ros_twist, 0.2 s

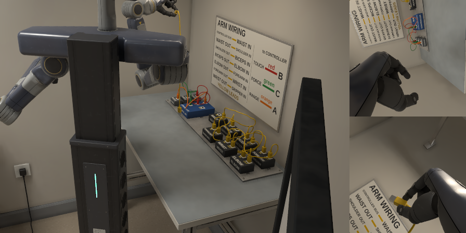R 464 -166 1362, 52 -67 -53, 63 -11 77, 5, tips 19 30 125, 16 55 126, 7 45 62, -10 43 56, -22 42 51. L 456 242 1054, 85 1 -53, -1 100 0, 20, tips 15 -23 124, 15 -71 126, 6 -44 74, -10 -41 66, -21 -39 60. Base. Camera -1164 -378 1637, 90 11 -43, 13 -99 3

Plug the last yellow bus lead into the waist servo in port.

right_twist: {linear: {x: 0.004, y: 0.000, z: -0.001}, angular: {x: 0.00, y: 0.00, z: 0.00}}
right_gripper: {position: 0.000}
right_thumb: {thumb_x: 0.000, thumb_y: 0.000, thumb_z: 0.000}
right_index: {index_x: 0.000, index_y: 0.000, index_z: 0.000}
right_middle: {middle_x: 0.000, middle_y: 0.000, middle_z: 0.000}
right_ring: {ring_x: 0.000, ring_y: 0.000, ring_z: 0.000}
right_little: {little_x: 0.000, little_y: 0.000, little_z: 0.000}
left_twist: {linear: {x: 0.003, y: 0.000, z: -0.001}, angular: {x: 0.00, y: 0.00, z: 0.00}}
left_gripper: {position: 0.020}
left_thumb: {thumb_x: 0.000, thumb_y: 0.000, thumb_z: 0.000}
left_index: {index_x: 0.000, index_y: 0.000, index_z: 0.000}
left_middle: {middle_x: 0.000, middle_y: 0.000, middle_z: 0.000}
left_ring: {ring_x: 0.000, ring_y: 0.000, ring_z: 0.000}
left_little: {little_x: 0.000, little_y: 0.000, little_z: 0.000}
cmd_vel: {linear: {x: 0.000, y: 0.000}, angular: {z: 0.00}}
